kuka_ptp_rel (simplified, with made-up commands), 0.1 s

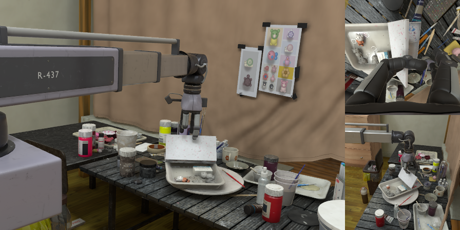R joints -12 150 150 1 -89 -34, 818 166 143, 2 2 -100, 70 72 3, 30, tips 18 28 99, 18 74 146, -18 74 147, -18 -4 144. Torso joints 453. Camera -127 -582 455, 74 65 -20, 67 -74 5

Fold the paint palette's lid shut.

PTP_REL {A1 -0.19, A2 3.0, A3 3.0, A4 -0.06, A5 -0.51, A6 0.21}
GRIP(30.1)
SET_thumb({thumb_x 0.0, thumb_y 0.7, thumb_z 1.5})
SET_torso({t1 1.6})
